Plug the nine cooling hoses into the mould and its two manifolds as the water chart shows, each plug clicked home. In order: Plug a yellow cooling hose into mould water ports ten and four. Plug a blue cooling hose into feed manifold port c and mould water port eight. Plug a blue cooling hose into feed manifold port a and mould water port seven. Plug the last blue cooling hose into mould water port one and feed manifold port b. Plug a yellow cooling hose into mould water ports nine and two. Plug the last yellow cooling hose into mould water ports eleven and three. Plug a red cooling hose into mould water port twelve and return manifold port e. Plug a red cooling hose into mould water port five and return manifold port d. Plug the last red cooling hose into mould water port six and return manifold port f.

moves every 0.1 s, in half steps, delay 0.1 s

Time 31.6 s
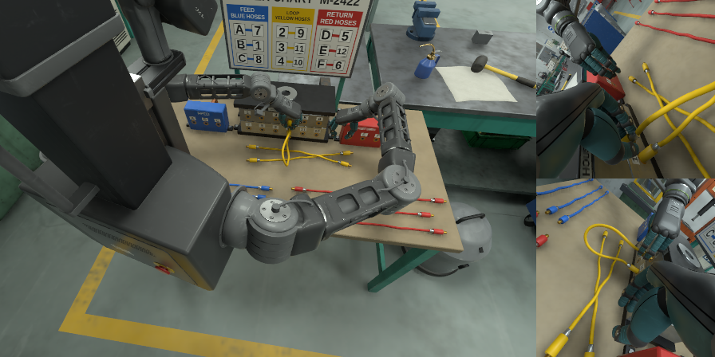C554 R572676429500600506404498529028t515525624i524569625m506568625r490540566e576631337 L522677442505597524401502516010t517469625i525446625m508443626r490458556e407626427

L495498507t505453473r500499500
L496498516503500501500
L493496525t506453473i494524488m497526485
Lm497527484r500500499
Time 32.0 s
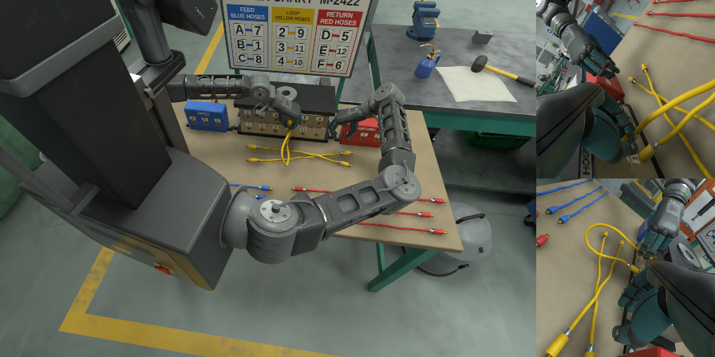C554 R572677428500600506404498529028t515525624i524569625m506568625r490540566e576631337 L522677442506597525402502517009t516468624i524445625m507442626r490457557e406626427

L494496522
hold
hold
L495498524504500500500
L494496526506500499500
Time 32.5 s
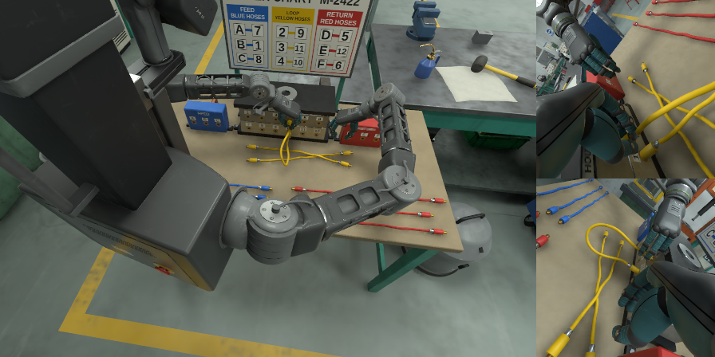C554 R572677428500600506404498529028t515525624i524569625m506568625r490540566e576631337 L522677442506597525402502518009t517468624i526445626m508442627r490457556e406626427

L493496532509498499500
L491496537509496499500
L491496540509496499500
L491496540
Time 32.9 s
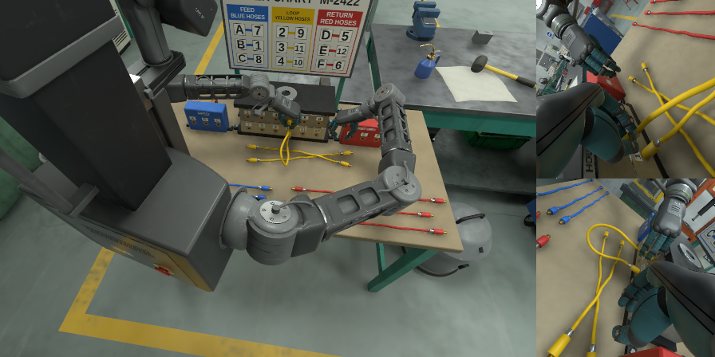C554 R572677428500600506404498529028t515525624i524569625m506568625r490540566e576631337 L522677443507596528402502519009t518467624i526444626m508441627r490457556e406625427

Lt504454473i491527487m496529483
L489496534
hold
hold
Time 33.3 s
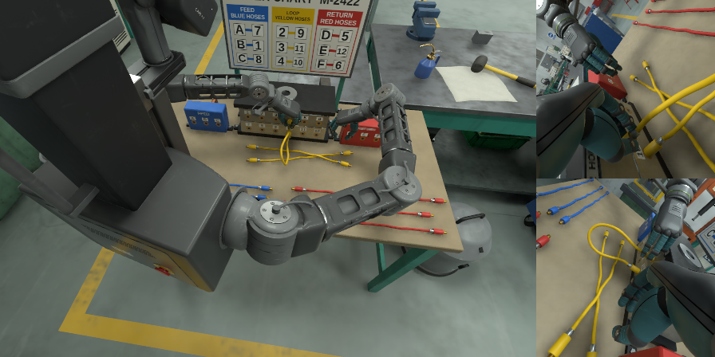C554 R572677428500600506404498529028t515525624i524569625m506568625r490540566e576631337 L522677444508595529402502519009t519465624i526443627m508440628r490457556e405625427

Lt503455473i491529486m496531482
L493498525
L497500511502498499500
L498500504500500500500t503458477i492526488m497528484r500500501
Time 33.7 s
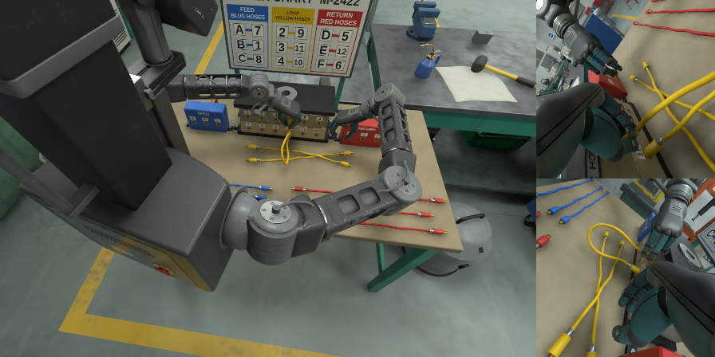C554 R572677428500600506404498529028t515525624i524569625m506568625r490540566e576631337 L522676444508595529402502519009t519465624i526443627m507440628r490457556e405625427

Lt500476490i497510495m498514491r500502504
L499500505t498500499i500495498m499497496r500503507
Lt497509500i499488499m500491497r500501506
Lt497510500i499487499m500491498r500501506
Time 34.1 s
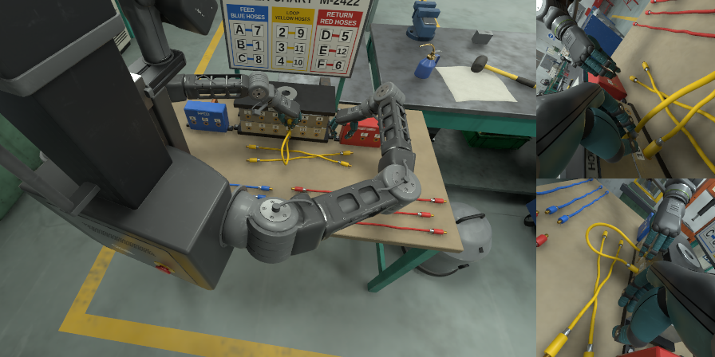C554 R572676429500600506404498529028t515525624i524569625m506568625r490540566e576631337 L522677444508596528402503519010t518466624i526442626m506439627r490459559e405626427

Lt497511500i499490499m501492499r500500504
Lt499504500i499497499m500497500r500501503
Li499501500m500500501r500500503
R496500498500508500500 L494488494t501498501m500502501
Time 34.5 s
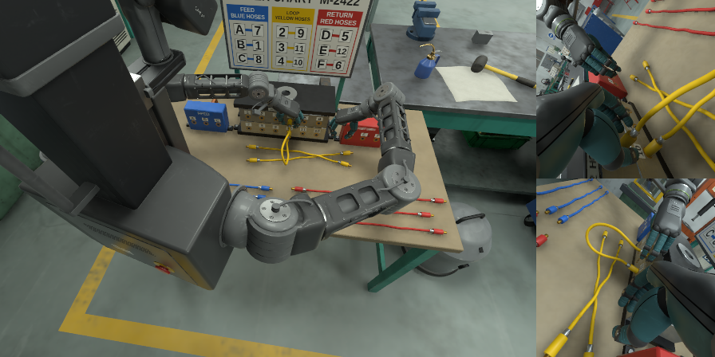C554 R572676429500600506404498529028t515525624i524569625m506568625r490540566e576631337 L522676444508595529402502519032t514476624i524429625m507430624r490460565e405626427

R488498491500522500500 L487466482499496498500
R478498482500536500500 L463458475497488499500i500501500e460470511
R471496477500546500500 L429472481495474499500r500500499
R465496476500550500500 L403490489492464498500
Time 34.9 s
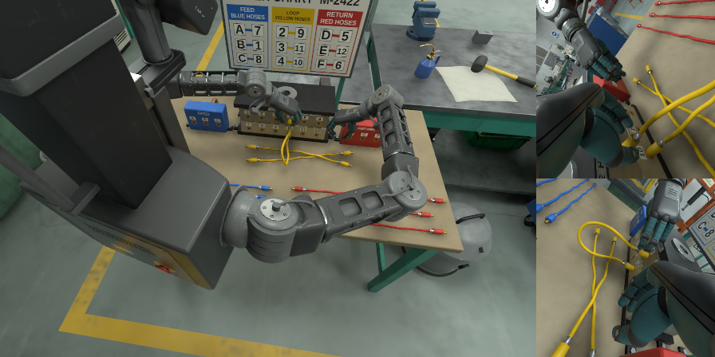C554 R570676427501600506410498543028t515525624i524569625m506568625r490540566e578631330 L518671441507595529401503515028t515475625i524431625m506432625r490460567e401623428

R462494478500552500500 L395500493492460498500
R465494479500552500500 L396502495492460498500
R466494478500552500500 L397504497492458498500
R466496478500552500500 L396510500492458498500e412504488
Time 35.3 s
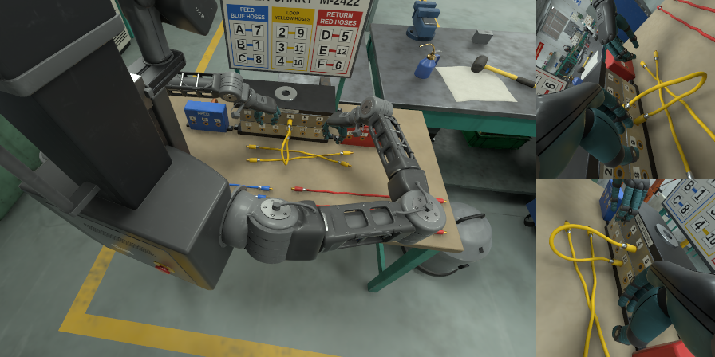C554 R563675422504600505432499573028t515525624i524569625m506568625r490540566e582629316 L497670439502597525401506487028t515474625i524431625m506432625r490460566e381622430

R464496477501552502500 L396516504492458498500e417504483
R465494479503550501500 L397520509492460498500e418506478
R466496478500550500500 L400522511492460498500e421508474
R470494480500548500500 L409520511492464498500
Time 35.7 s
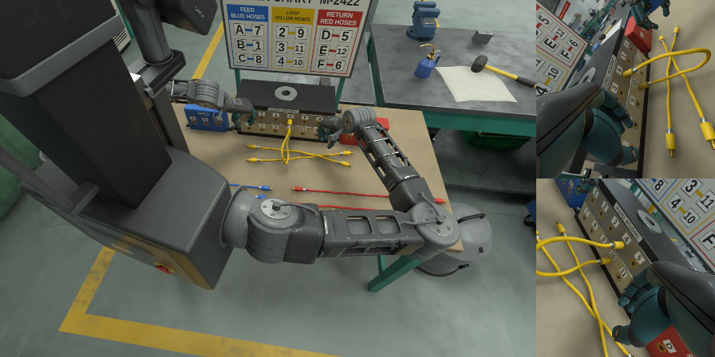C554 R555674418506600504463498593028t515525624i524569625m506568625r490540566e583626307 L475672440498598520410507458028t515474625i524431625m506432625r490460566e362623426

R473496485501540502500 L426518508493470500500
R483496491500528500500 L450512506496480500500
R495498496500514500500 L479506503
L497500502500498500500
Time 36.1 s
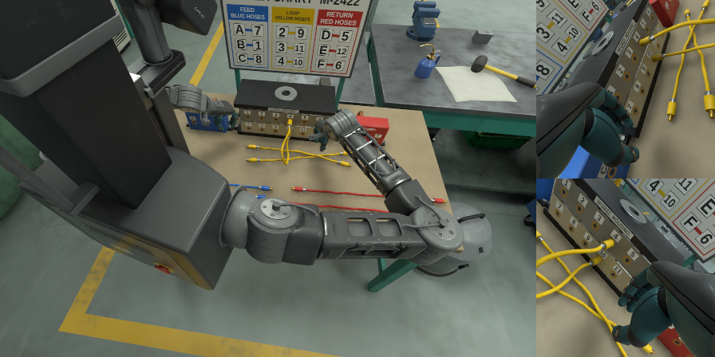C554 R550673414507600503491498600028t515525624i524569625m506568625r490540566e583626305 L459676441496599514421505439028t515474625i524431625m506432625r490460566e350625421

R500500500
hold
B496500504
B485497516
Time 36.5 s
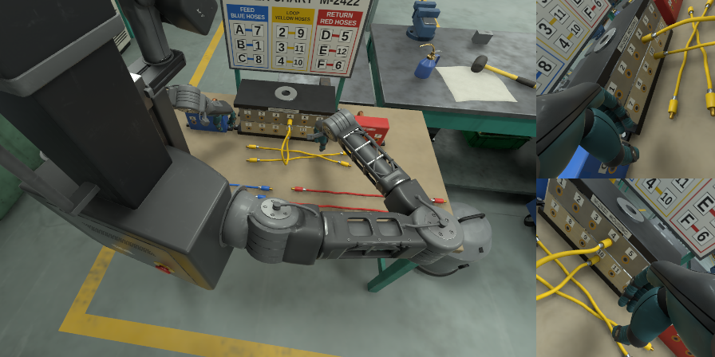C554 R550673414507600503493498600028t515525624i524569625m506568625r490540566e583626305 L458676441496599514422506438028t515474625i524431625m506432625r490460566e349625420

B471493533
B457491548
B447491559
B442492566
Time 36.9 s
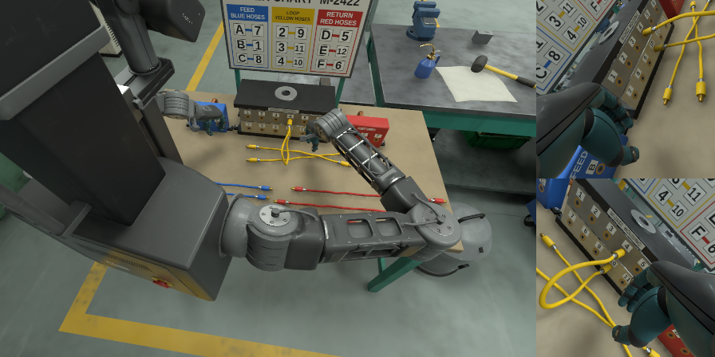C554 R540673413507600503484498599028t515525624i524569625m506568625r490540566e582626307 L446676432495599514427506431028t515474625i524431625m506432625r490460566e339625402

B442494566
R502500499 B447498561
B457501551
B470502537
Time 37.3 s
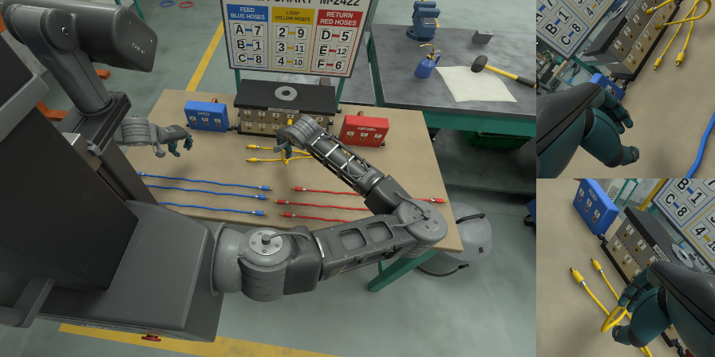C554 R515673405506600504466498594028t515525624i524569625m506568625r490540566e576626310 L419676406492599512442505419028t515474625i524431625m506432625r490460566e320625357

B484501519
hold
hold
hold
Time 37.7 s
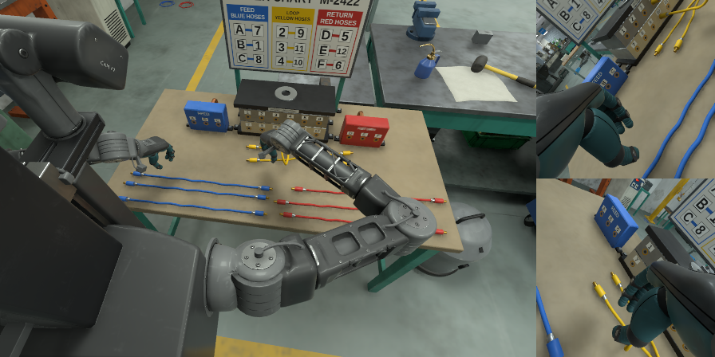C554 R504673401506600505459498591028t515525624i524569625m506568625r490540566e573626311 L409676396491599512447506415028t515474625i524431625m506432625r490460566e313625340

hold
hold
hold
hold
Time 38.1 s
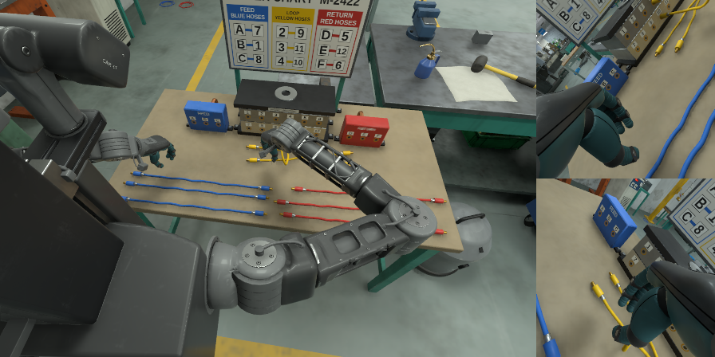C554 R505673402506600505460498591028t515525624i524569625m506568625r490540566e573626311 L409676397491599512447505415028t515474625i524431625m506432625r490460566e314625341

hold
hold
hold
R494512491500512500500 L473508509498490498500
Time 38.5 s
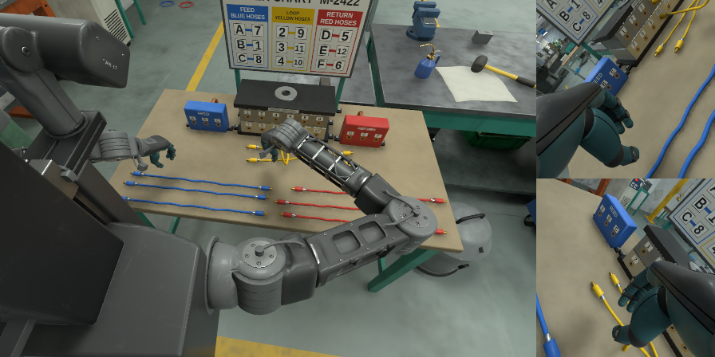C554 R505673402506600505460498591028t515525624i524569625m506568625r490540566e573626311 L409676397491599512447505415028t515474625i524431625m506432625r490460566e314625341

R487524482500526500500 L444518518498480498500
R479534475500538500500 L419528527497474496500
R477536472500544500500 L410532530495470497500
R477536472500546500500 L406532531495466497500
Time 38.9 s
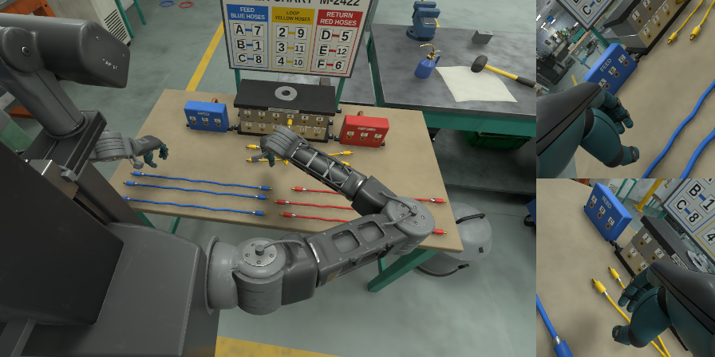C554 R503677399507600504475498597028t515525624i524569625m506568625r490540566e572628312 L400680400491599509458505410028t515474625i524431625m506432625r490460566e310626336

R479536471500546500500 L408530531495468495500e475498464
R479532475500540500500 L419526527495472497500e481492473
R484526480500530500500 L437520522498478498500e489498482
R492512489500516500500 L468510512500488498500
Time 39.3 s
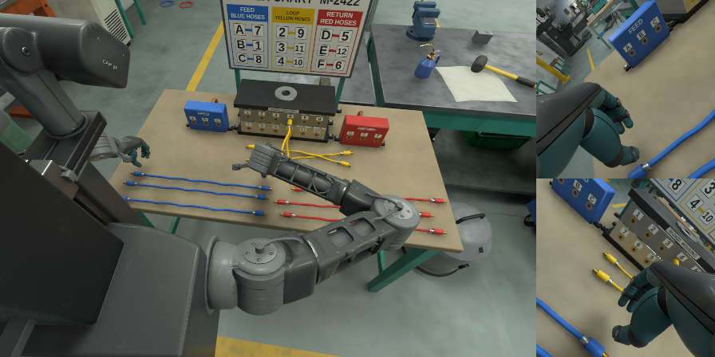C554 R498685393507600502507498600028t515525624i524569625m506568625r490540566e569633317 L381686406493600504479502402028t515474625i524431625m506432625r490460566e304625328

R499504496500506498500 L489504504
hold
hold
R497528484 L497526484500498500500
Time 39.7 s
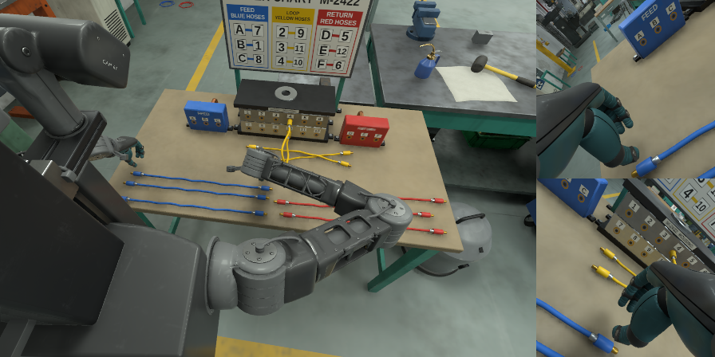C554 R497687391508600502515497599028t515525624i524569625m506568625r490540566e568635319 L376687407494600503485502401028t515474625i524431625m506432625r490460566e303626326

R496552468 L494552469
R496564468 L492564469498498500500
R497558482 L494560481
R497546496 L499546494
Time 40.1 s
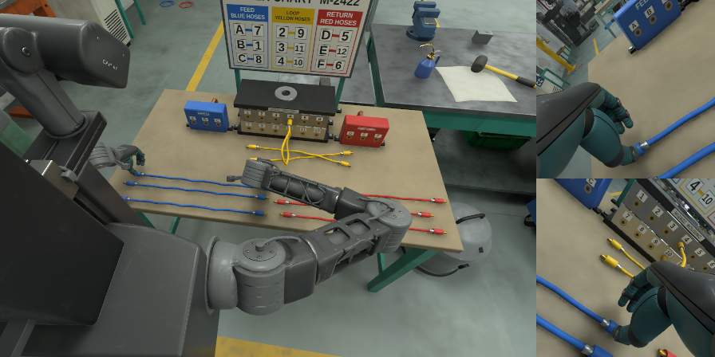C554 R497695387508600501515497599028t515525624i524569625m506568625r490540566e568638316 L375696403494600502486501401028t515474625i524431625m506432625r490460566e302628324

R500530498t500504500i500495500m500495500 L500532498t500494500i500504500m500505500
R502516498498500500500 L500516498
Rt500504500i500495500m500495500 Lt500493499i500505500m500505500
Rt500504500i500495500m500495500 Lt500492499i500505500m500505500
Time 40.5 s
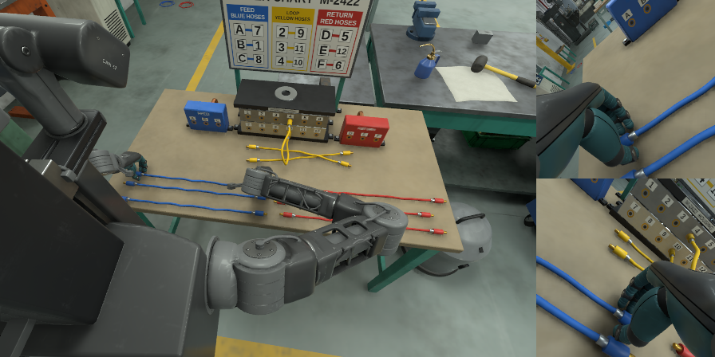C554 R496702386508600501514498599023t515527624i524565625m506565625r490540566e567640316 L375702402494600502486501401024t515473625i524434625m506435625r490460566e303630324

Rt500505500i500495500m500495500 Lt500492499i500505500m500505500
Ri500495500m500495500 Li500505500m500505500
Rt501506500i500494500m500495500 Lt501493499i500505500m500506500
Rt501507500i500495500m500495500 Lt501498499i500505500m500500499
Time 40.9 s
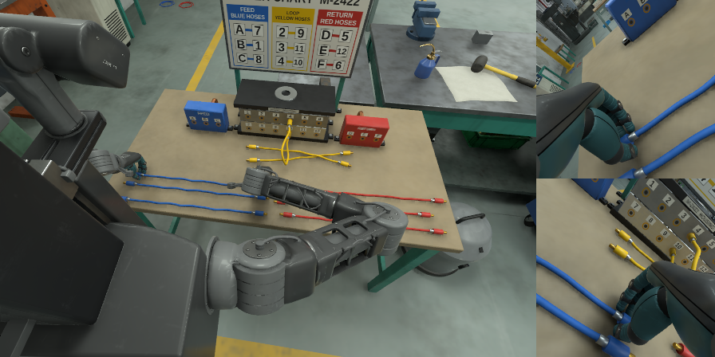C554 R496702386508600500514498599017t514528625i524560626m506560625r490540566e567640316 L375702402494600502486501401015t514470625i524440625m507440626r490460566e303630324

Rt501503500i500494500m500500499 Li500505500
Rt501503499i500494500m500501499 Li500505500
Rt501510498i499498499m500496499 Lt501492498i499501499m500504499
Rt501517495i499496497m499493498r500500497 Lt501486497i499503498m499507498r500500498
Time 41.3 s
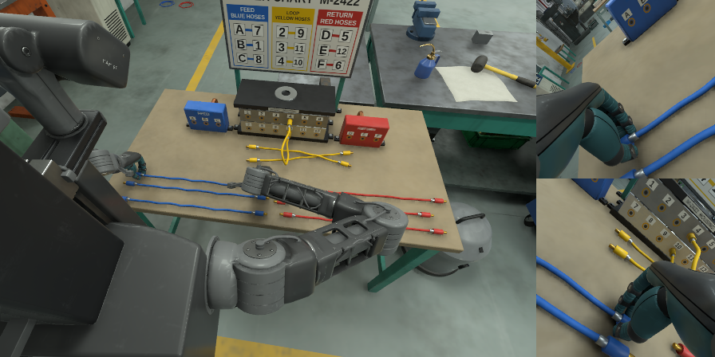C554 R496702386508600500514499599014t515527626i524555626m506558625r490540566e567640316 L375702402494600502486501401014t514472625i524444626m507440625r490460566e303631324

Rt502521494i498495497m499491497 Lt502481495i498504497m499509497r500500497
Li499506497
R502500500r500500497e502492502 L500502500i499506498r500500497
R498468502502500500500t502518495i499493497 L502470502r500500497
